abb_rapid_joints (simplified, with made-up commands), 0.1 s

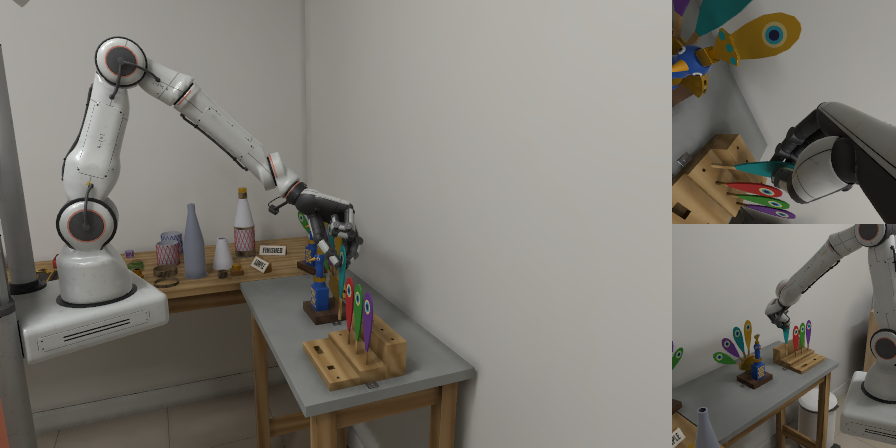R joints 20 10 123 104 -35 -113, 543 -323 226, -21 -59 -78, 94 -34 1, 0, tips 21 56 176, 33 76 178, 9 76 177, -14 58 81, -31 58 73. Torso joints 542. Base. Camera -216 -1137 578, 66 72 -23, 74 -67 0
MoveAbsJ [19.5,10.1,122.6,104.4,-35.0,-112.5], v10, fine, tool0;
g_MoveTo 0.0;
Set_thumb [21.1,56.1,175.6];
Set_index [33.3,76.2,177.6];
Set_middle [9.4,75.9,177.3];
Set_ring [-13.8,58.2,80.6];
Set_little [-30.6,57.9,73.0];
Set_torso [542.3];
Set_base [0.0,0.0,0.0];

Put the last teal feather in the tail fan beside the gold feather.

MoveAbsJ [18.1,9.1,118.6,116.7,-33.9,-122.3], v500, fine, tool0;
Set_thumb [23.0,73.2,169.1];
Set_index [31.4,67.7,174.4];
Set_middle [8.0,68.2,173.6];
Set_ring [-14.9,60.1,79.9];
Set_little [-30.6,59.8,72.3];
